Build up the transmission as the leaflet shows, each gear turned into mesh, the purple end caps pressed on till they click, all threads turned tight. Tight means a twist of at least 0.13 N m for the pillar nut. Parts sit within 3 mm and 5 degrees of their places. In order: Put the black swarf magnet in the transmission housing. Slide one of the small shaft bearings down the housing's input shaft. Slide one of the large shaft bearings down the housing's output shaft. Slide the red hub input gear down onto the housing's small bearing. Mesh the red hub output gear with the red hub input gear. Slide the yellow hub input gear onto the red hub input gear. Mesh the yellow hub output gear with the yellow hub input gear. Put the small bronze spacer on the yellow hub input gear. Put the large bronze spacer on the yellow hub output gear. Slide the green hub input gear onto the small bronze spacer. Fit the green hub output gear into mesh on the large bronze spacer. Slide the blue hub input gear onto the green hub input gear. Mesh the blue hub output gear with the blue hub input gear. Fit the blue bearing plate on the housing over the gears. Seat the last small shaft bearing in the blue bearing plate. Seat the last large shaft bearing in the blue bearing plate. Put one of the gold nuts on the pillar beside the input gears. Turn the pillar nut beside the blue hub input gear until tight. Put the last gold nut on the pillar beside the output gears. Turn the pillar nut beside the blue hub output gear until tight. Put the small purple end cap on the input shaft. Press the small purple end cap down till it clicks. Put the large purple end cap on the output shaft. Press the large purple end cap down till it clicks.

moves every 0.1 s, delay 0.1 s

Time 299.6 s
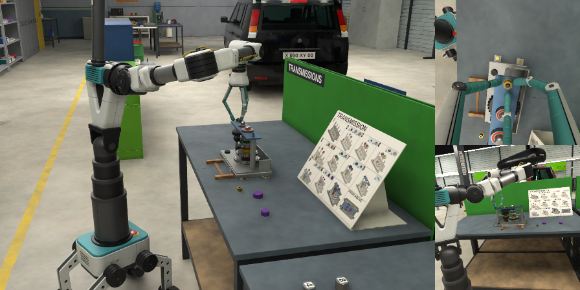C518 R524621707500600500598500482028t500479700i518510700m482510699e486551627

hold
R499498500500486500500t500501500i499499500m501500500
R499498500500472500500t500503500i497498500m502499500
R499499500500460500500t500505500i495497500m504498500
R499499500500458500500t500505500i495497500m504498500
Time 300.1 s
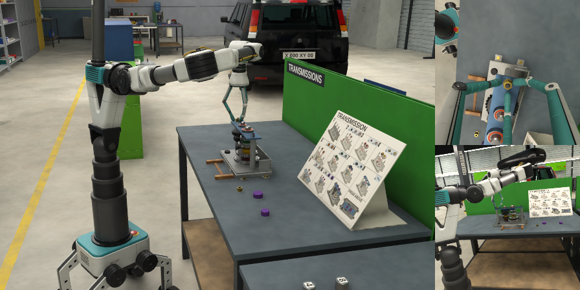C518 R524621707500600500600500494025t500481699i516509700m483510699e487551627

R498499500500469500500t500505500i499500500m504498500
Rt500505500m504498500
Rt500500499i500499499m504497500
Rt500499500m504497500
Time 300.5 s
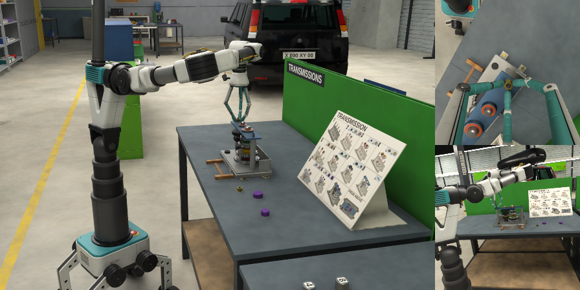C518 R524621707500600500595500531017t500487700i515510700m488507699e487553626

Rm504497500
Rm504498500
R498498500500504500500t500504499i494497498m505498498
R498499501500511500500t500511496i486492495m513493494
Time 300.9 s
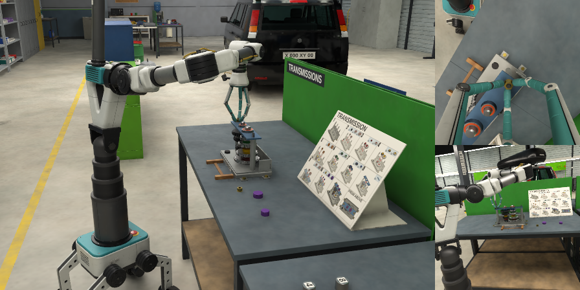C518 R524621707500600500595500532015t500486700i516509700m492505700e487553626

R498499501500517500500t500516494i478487491m520489490
R498498501500521499500t500512495i482490493m516490492
R499498501500523499500t500511496
R499498501500523500500t500512496i480492493m516488492
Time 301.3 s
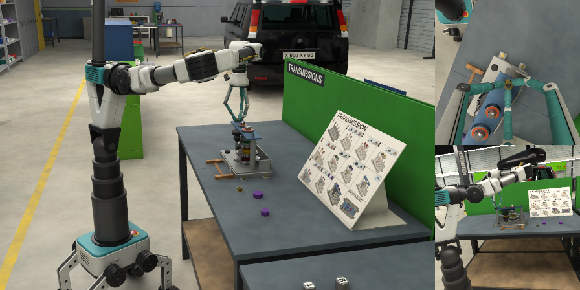C518 R524621707500600500599500511012t500488698i516506699m494505699e487552626

R499498501500523500500t500514495i476492491m518487491
R499498501500523500500t500516494i473492490m519485490
R499498501500521499500t500517494i471493489m520483489
R499498501500516499500i470495489m519482489
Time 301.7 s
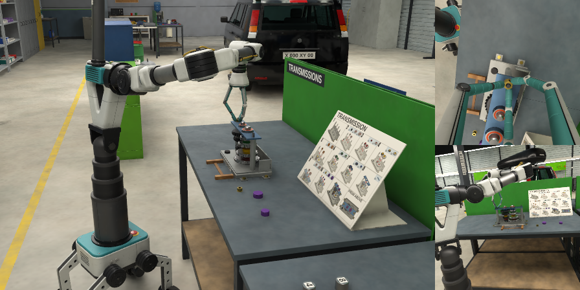C518 R524621707500600500599500489012t500488698i517504699m495507699e486551627

R499498502500512500500i469496489m517481489
R499499501500500500500i468498489m516480489
hold
Ri475491490m515479490
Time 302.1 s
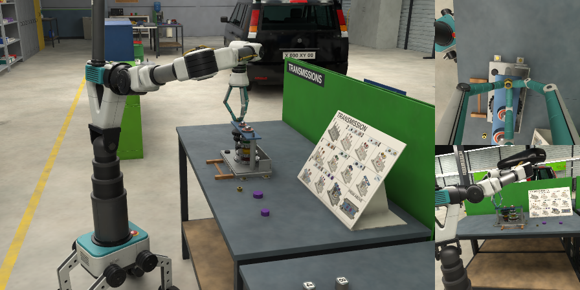C518 R524622706499600499598500479006t500489698i503511696m496505698e486550627

Rt500517494i496487497m518493493
R501498502m521497493
Rt500517494m522497492
Rt500513496i504492501m518500495
Rt500496501i513497507m503508503
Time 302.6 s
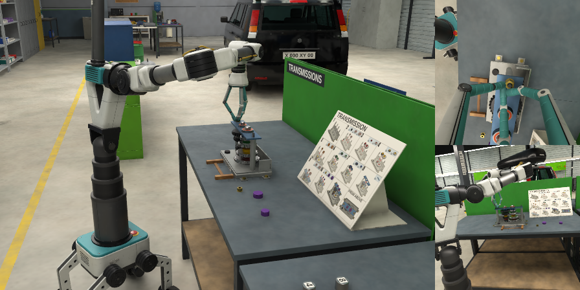C518 R523621706499600499598501481006t500491698i490505692m495493696e486551627

Rt500497501i513497507
Rt500499500i515498506m501509502
R500499502t500506498i510496503m507506499
R500497502t500510497i505493501m512503497
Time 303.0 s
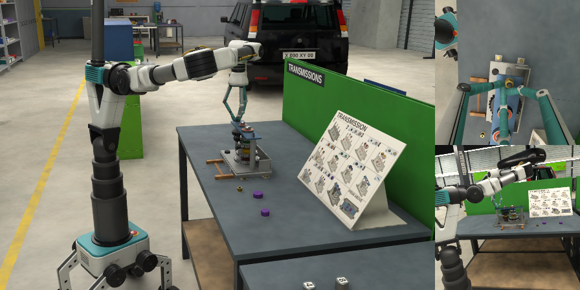C518 R524621706500600499598500481008t500487700i492505694m493494698e486550627

R500495502t500508498i506494502m510504498
R500492502t500506498i507494502m509505498
R500489502i507495502m508505499
R500487503t500501500i508496503m504506501
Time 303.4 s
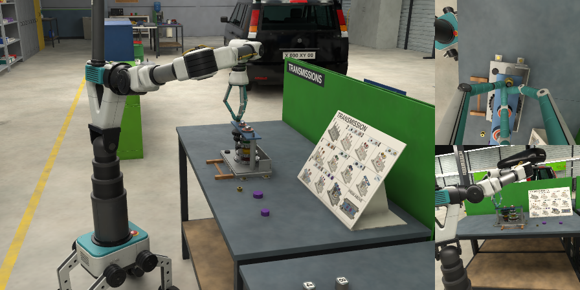C518 R524619707500600500598500481003t500489699i496505696m494496698e486550627

R500489502t500502499i501495500m506503499
hold
Rt500502499
hold
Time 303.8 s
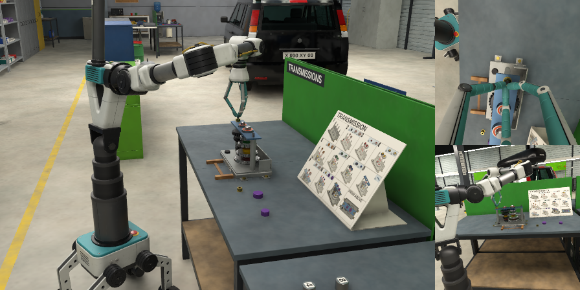C518 R524617707500600500598500481000t500491698i503503699m494499699e486548627

Rt500501500i497497499
Rm505501499
hold
hold
Rm505501499
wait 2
Ri498498499m504502499
Rt500497500i503501499m499505499
Rt500492501i511505500m492509500
Rt500490501i513507500m488509500
hold
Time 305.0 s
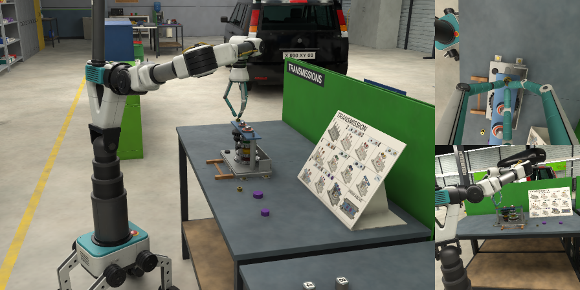C518 R524617707500600500598500481013t500485699i510506699m490506699e486548627

hold
Rt500499500
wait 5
R499503500
R498507500
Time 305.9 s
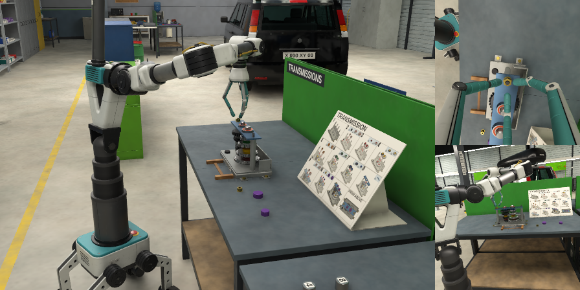C518 R524617707500600500598500481028t500480700i517510699m482510699e486548627

R498511500
R498512500
R499509500
hold
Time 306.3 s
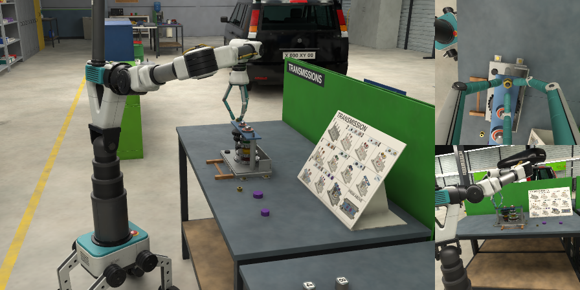C518 R524620707500600499598500481028t500480700i517510699m482510699e486549627

hold
hold
hold
R498498500500482500500t500503499i498499499m502499499
R498498500500465500500t500507498i492495498m508496498
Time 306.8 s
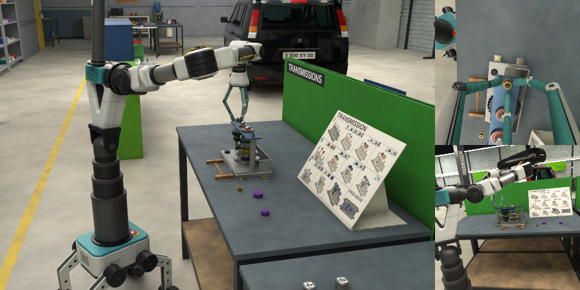C518 R524621707500600500598500481028t500480700i517510699m482510699e486550627

R498499500500450500500t500505500i496498500m503498500
R499499500500449500500i502501501m502499501
R498499500500462500500t500502501m501499502
Rt500504500m503499501
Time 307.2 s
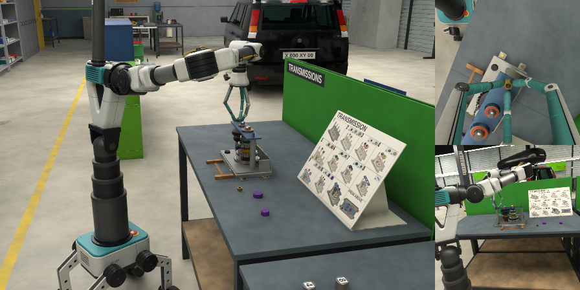C518 R524621707500600500597500526019t500485699i515510699m486508699e487551627

R499498500500492500500t500505500m504498500
Rt500499500m505497500
Rt500499500m505497500
R499499501m504497500
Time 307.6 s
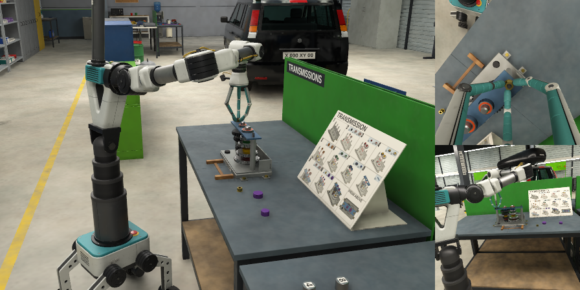C518 R524621707500600500590500543016t500487700i517510700m491505700e487552627

R498499501500504500500t500505499i495497499m505497498
R498499501500511500500t500510496i489494496m510495495
R498499500500518500500t500510496i489494496m511494494
R498499500500522499500t500511496i488493495m514492493
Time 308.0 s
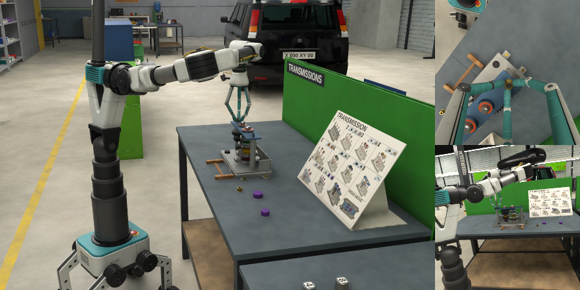C518 R524621707499600500593501538012t500488699i515509699m493504699e487551627

R499498501500523499500t500512496i485492495m515490493
R499498501500523499500t500513496i483493494m516489493
R499498501500523500500m515489493
R499498501501523500500t500515495i479494493m517487492
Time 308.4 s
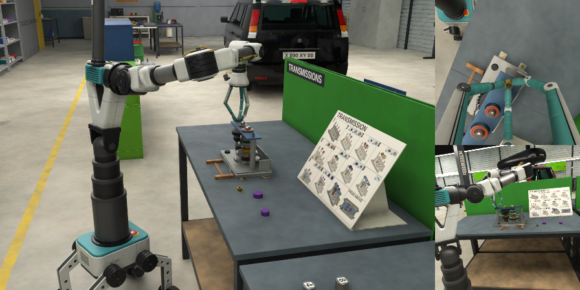C518 R524621707500600499599500516012t500488699i516506699m494505699e486551627

R499498501501523500500t500516494i475494491m518484490
R499498502501523500500t500518493i472494490m519482489
R499498502500521499500i471496490m518481489
R500498502500516499500i470498490m517480489
